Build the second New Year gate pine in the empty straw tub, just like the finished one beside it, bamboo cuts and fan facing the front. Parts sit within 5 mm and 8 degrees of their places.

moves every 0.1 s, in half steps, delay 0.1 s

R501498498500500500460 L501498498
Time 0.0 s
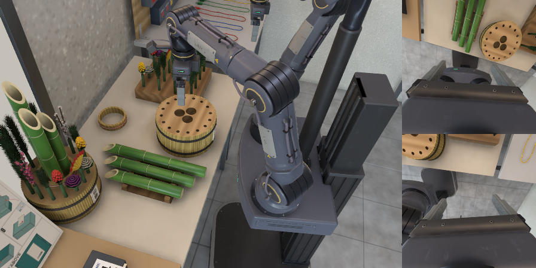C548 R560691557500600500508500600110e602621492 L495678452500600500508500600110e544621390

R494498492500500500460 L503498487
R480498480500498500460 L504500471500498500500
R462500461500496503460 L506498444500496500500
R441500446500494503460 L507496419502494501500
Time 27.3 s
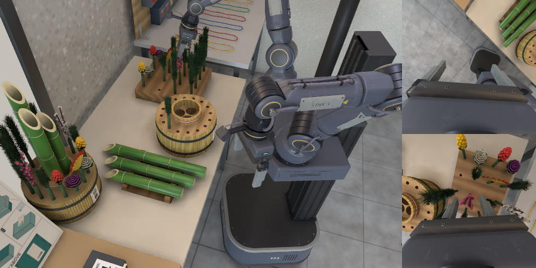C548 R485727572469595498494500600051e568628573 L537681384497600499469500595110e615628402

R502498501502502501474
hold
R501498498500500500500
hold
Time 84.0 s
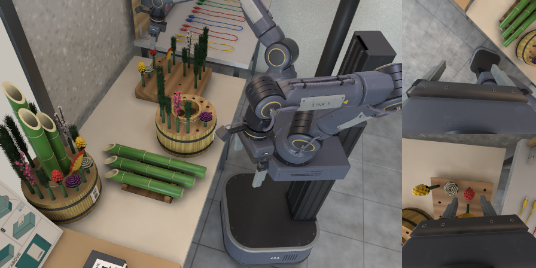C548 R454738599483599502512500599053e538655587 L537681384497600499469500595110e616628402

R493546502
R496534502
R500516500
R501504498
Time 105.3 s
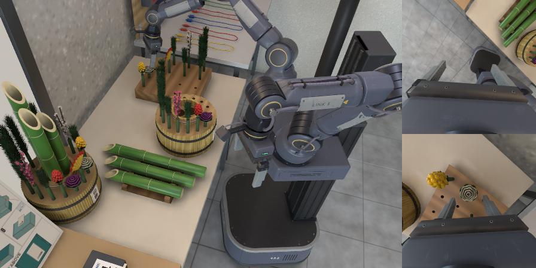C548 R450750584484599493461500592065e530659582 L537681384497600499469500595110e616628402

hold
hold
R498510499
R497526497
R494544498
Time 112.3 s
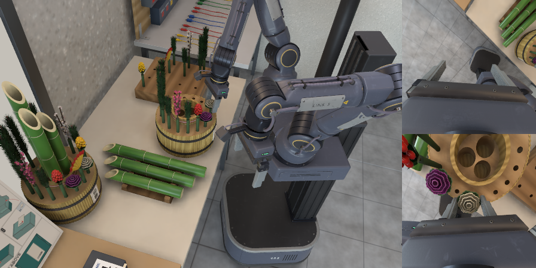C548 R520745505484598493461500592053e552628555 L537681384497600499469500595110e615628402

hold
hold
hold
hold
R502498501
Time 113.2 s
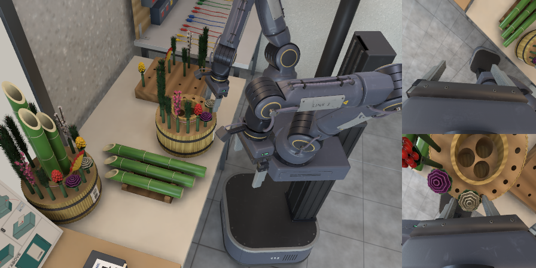C548 R520742506484598493461500592062e554627557 L537681384497600499469500595110e615628402

R512436505
R509432511500504500469
R481456537502524501500
R449488561502548504500
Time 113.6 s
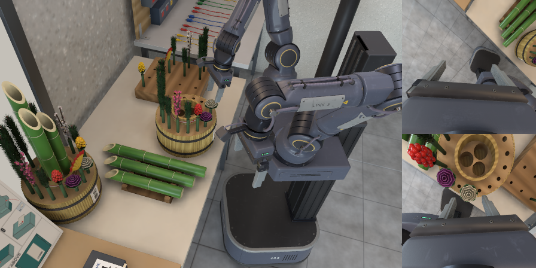C548 R522729507484598494462500593062e567624562 L538681384497600499469500595110e615628402

R431502578502562504500
R429502581502566504500
R427502583502568504500
R432502581503564505500
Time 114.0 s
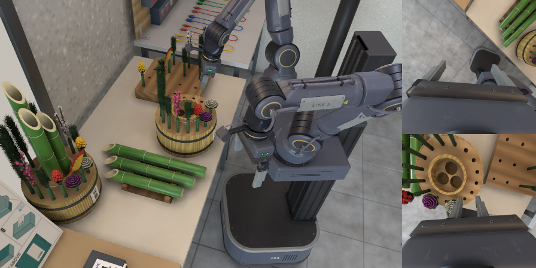C548 R508728522480598502503498600031e567624563 L537681384497600499469500595110e615628402

R432500581503564505500
R430500582503566505500
R432502581503566505500
R432502581503566505500
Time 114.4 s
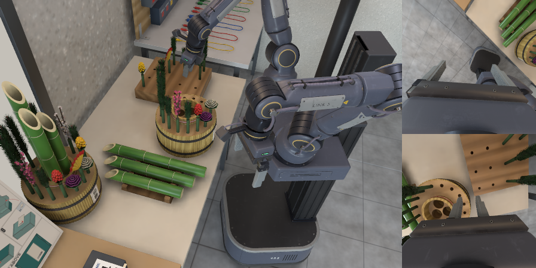C548 R493728539481597513550498587031e560626562 L537681384496600499469500595110e615628402

R436500579502566504500e452522500
R439500585502566504500e451526502
R443500589503568505500e452526500
R452500591505568504500
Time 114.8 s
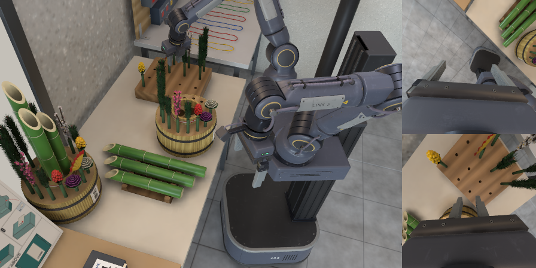C548 R479729557488597523586498551031e550631562 L537681384496600499469500595110e615628402

R468500597505568504500
R481504600505568504500
R495512594504564501500
R502520582504554501500
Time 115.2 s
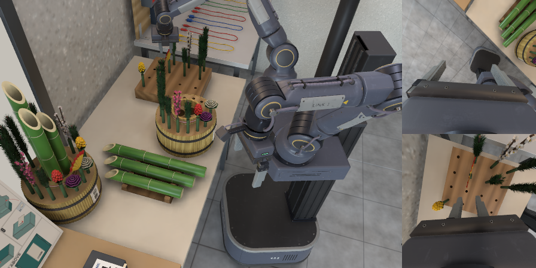C548 R471729578500596529600500502031e540637563 L537681384496600499469500595110e616628402

R505526555504538501500
R504526525502520501500
R503518508500508500500
hold
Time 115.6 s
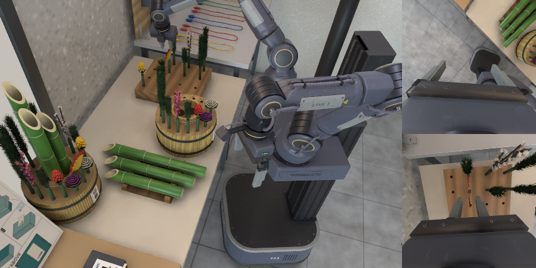C548 R471735590509595530596500472031e535642564 L537681384497600499469500595110e616628402

hold
hold
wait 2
R503498497
hold
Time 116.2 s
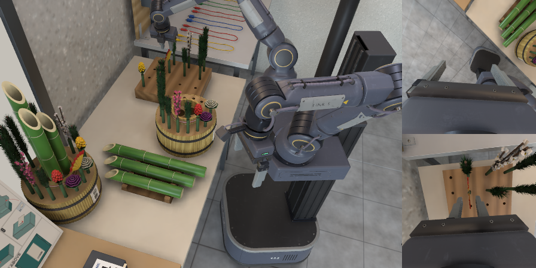C548 R471735590509595530596500471031e534642564 L537681384497600499469500595110e616628402

hold
R502498501
hold
R502500501
R503512505
R505526510
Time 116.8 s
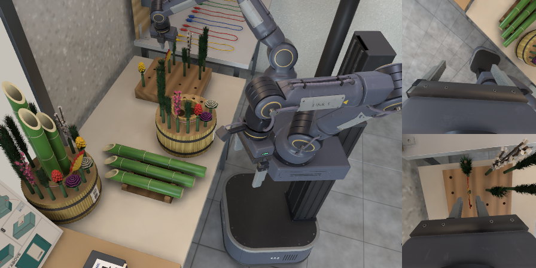C548 R471736591509595530596500471031e534642564 L537681384497600499469500595110e616628402

R505540515
R508550518
R508546515
R505534512
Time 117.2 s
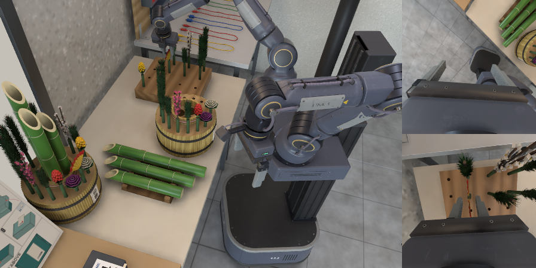C548 R472745594509595530596500471031e532645566 L537681384497600499469500595110e616628402

R502516507
R502504501
hold
R503498500500500500497
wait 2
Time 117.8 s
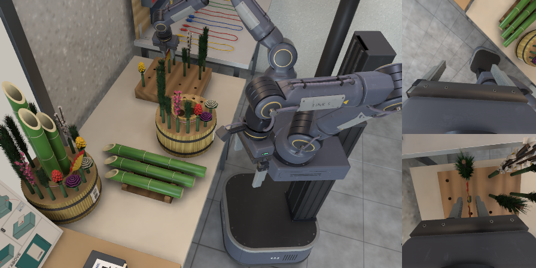C548 R472748595509595530596500471031e530647566 L537681384497600499469500595110e616628402

hold
R501498498502500501497
hold
R502498501500500500497
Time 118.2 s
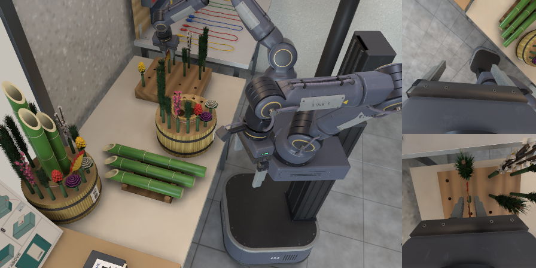C548 R472748595509595530596500471025e530647566 L537681384497600499469500595110e616628402

hold
R502500501500500500497
R501498498
R501498498500500500497
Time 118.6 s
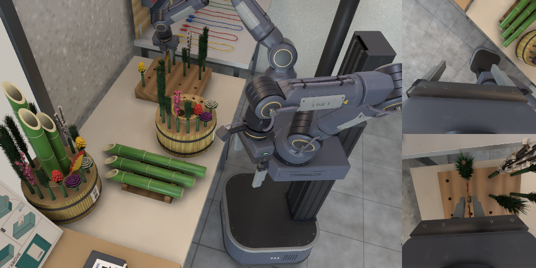C548 R472748595509595530596500471019e530647566 L537681384497600499469500595110e616628402

hold
R503500500499500502497
hold
R502498501500500500497
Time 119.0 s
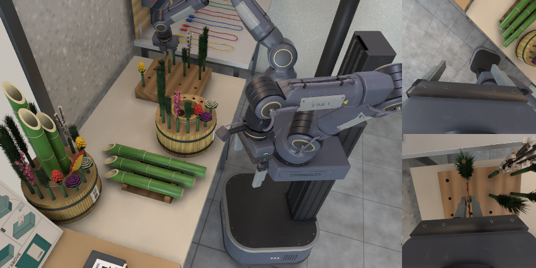C548 R472748595509595530596500471013e530647566 L537681384497600499469500595110e616628402

hold
R500498500500500500497
R503498500
hold
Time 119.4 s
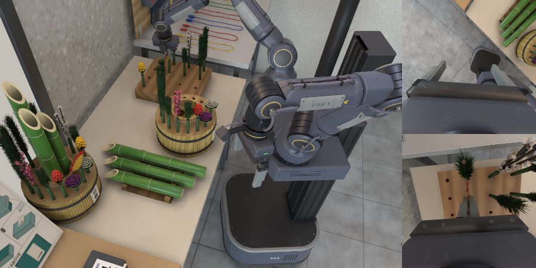C548 R472748595509595530596500471004e530647566 L537681384497600499469500595110e616628402

hold
hold
R500486500
R500470500
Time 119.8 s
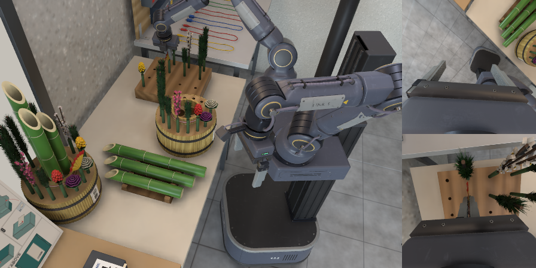C548 R472748595509595530596500471004e530647566 L537681384497600499469500595110e616628402

R503454500e517484505
R503440500e523480504
R503426500e527476500
R503416497500496500500
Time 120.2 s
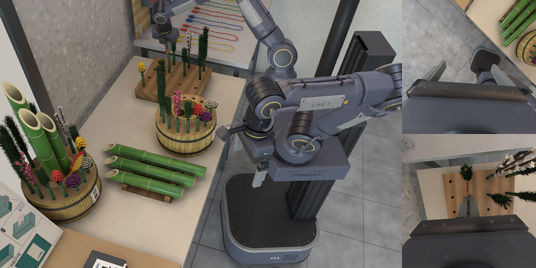C548 R472737595509595530596500471004e534644567 L537681384497600499469500595110e616628402

R504408490500478500500
R506404478500458500500
R513410455500440500500
R518424434500432500500
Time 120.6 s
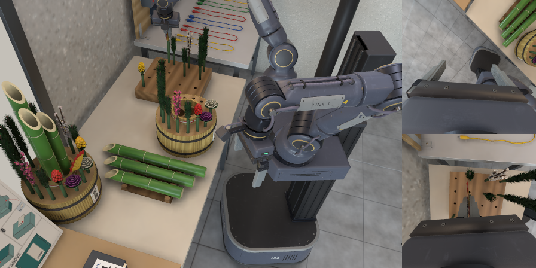C548 R474715590500595531600500499004e547633565 L537681384497600499469500595110e616628402

R523440416500430500500
R527450406501430498500
R529456403501430498500
R529458403500430500500
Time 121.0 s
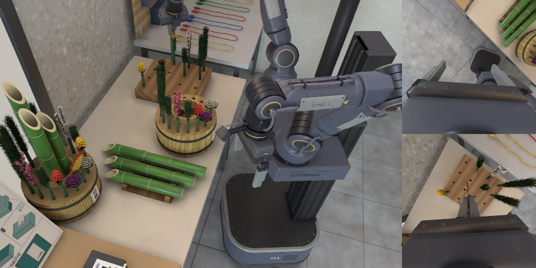C548 R478705573486595528590500544004e559627564 L537681384497600499469500595110e615628402

R529460400498430499500
R530462399498432499500
R532462400500432500500
R532460400500430500500
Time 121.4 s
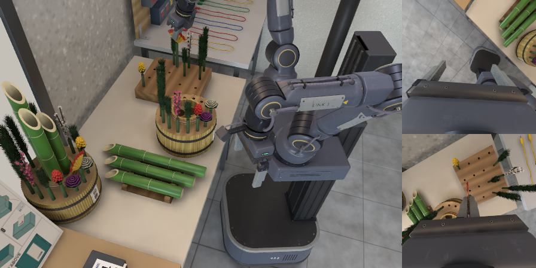C548 R484697551474595518556500583004e570624565 L537681384497600499469500595110e615628402

R532460400498430499500
R533460399498430499500
R536462398500428500500
R539464401500428500500
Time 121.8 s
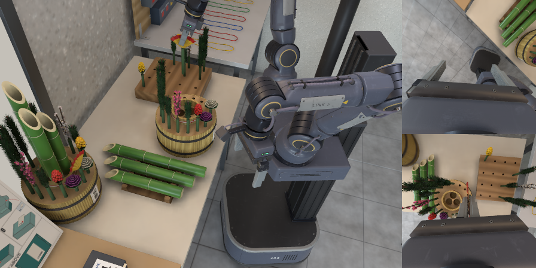C548 R491688529469595502505500600004e577623565 L537681384497600499469500595110e615628402

R548468406498430499500
R556474408498428499500
R570482415500426500500
R577496427500428500500
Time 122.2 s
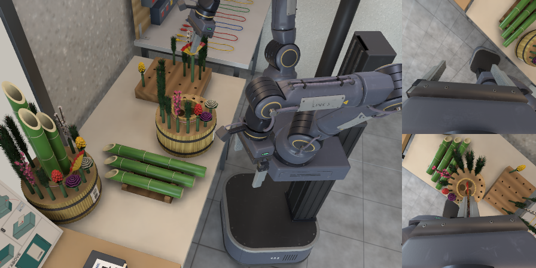C548 R501682508472595486453500588004e579622565 L537681384497600499469500595110e615628402

R577528443498430499500
R563564459498436499500
R545590473500446500500
R526598486500458500500
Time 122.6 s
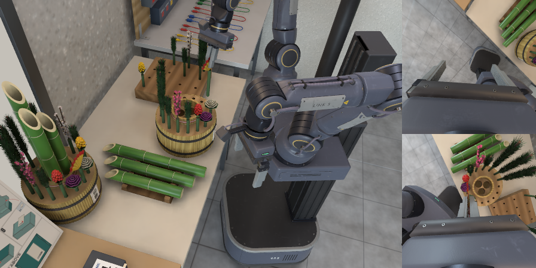C548 R517694496484595474414499551004e581622565 L538681384497600499469500595110e615628402

R515600495500464500500
R510590498500472500500
R506572500500480500500
R503544500500488500500
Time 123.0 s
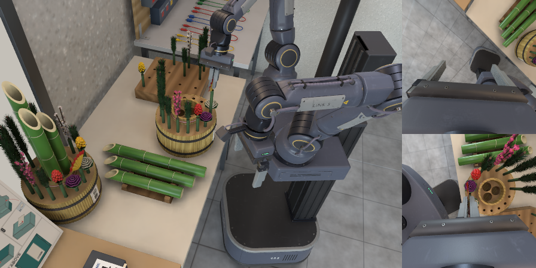C548 R519712495490595471406500533004e575623564 L537681384497600499469500595110e615628402

R503520503500494500500
hold
R502498501
hold
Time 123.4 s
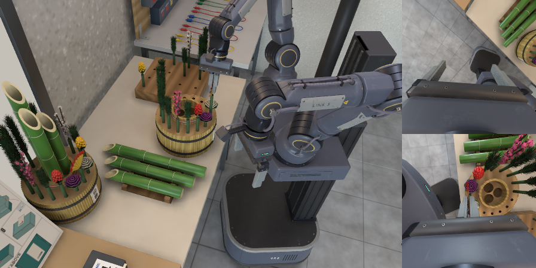C548 R519716495491595471404500529004e571623563 L538681384497600499469500595110e615628402

R502500501
R502504501
R502508501
R502510501
R502510501
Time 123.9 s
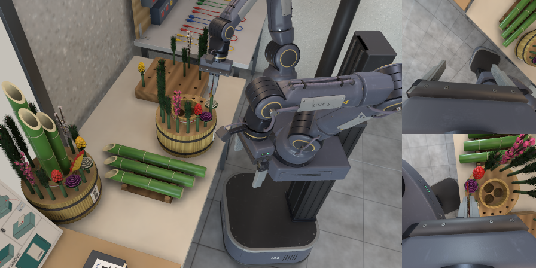C548 R519717495491595471404500529004e570623563 L538681384497600499469500595110e615628402

R502510501
R502510501
R502510501
R502512504
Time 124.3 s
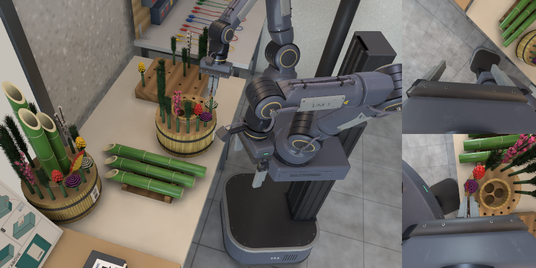C548 R519720495491595470404500529004e569624562 L537681384497600499469500595110e615628402

R502512504
R502510501
R502510501
R502510501
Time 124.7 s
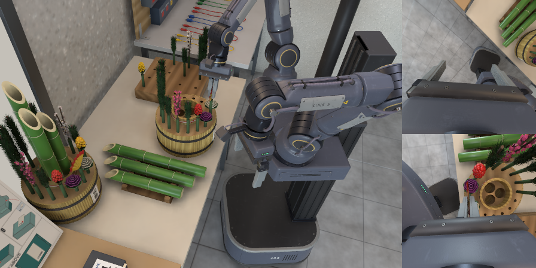C548 R519722495491595471404500529004e567624562 L537681384497600499469500595110e615628402

R502510501
R502510501
R502510501
R502510501
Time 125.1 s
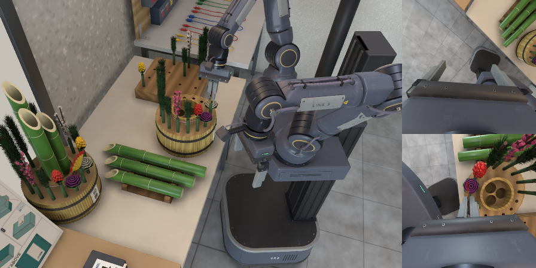C548 R519725495491595471404500529004e565624562 L537681384497600499469500595110e615628402

R502512501
R503512503
R503510503
R502510501
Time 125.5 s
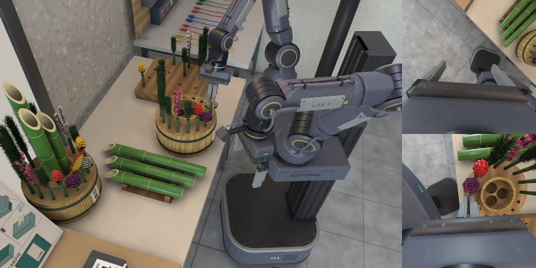C548 R519727495491595471404500529004e564625561 L537681384497600499469500595110e615628402

R502508501
R502504501
hold
hold
hold
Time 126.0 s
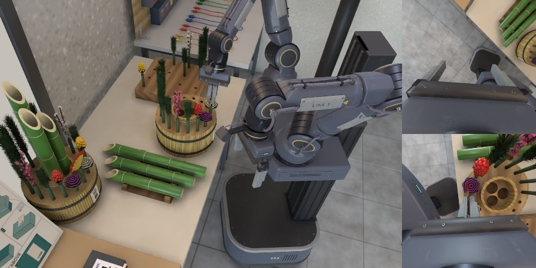C548 R519729495491595471404500529004e562625560 L537681384497600499469500595110e615628402

hold
hold
R502500504
hold
hold
R502498501500500500516
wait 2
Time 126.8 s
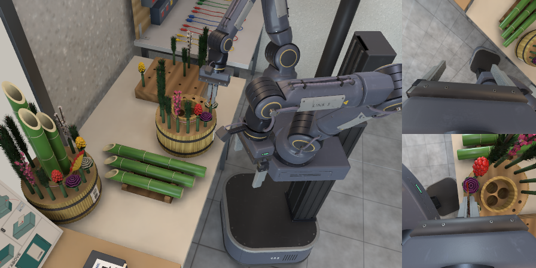C548 R519729495491595470404500529004e562625561 L537681384497600499469500595110e615628402

hold
hold
R502500501
hold
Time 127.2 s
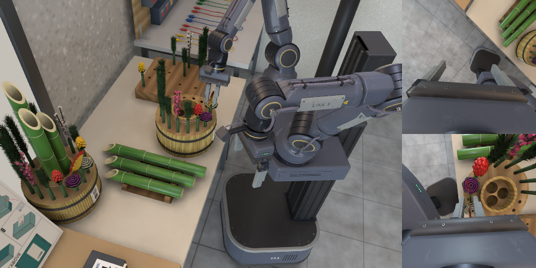C548 R519729495491595471404500529020e562625561 L537681384497600499469500595110e615628402

R502492504
R503480508
R505464512
R505452515
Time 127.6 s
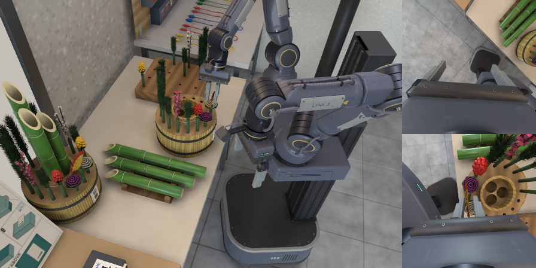C548 R519726496491595471404500529020e564624561 L537681384497600499469500595110e615628402

R507442519
R510432522500500500533
R505430534500506500500
R500434551500514500500
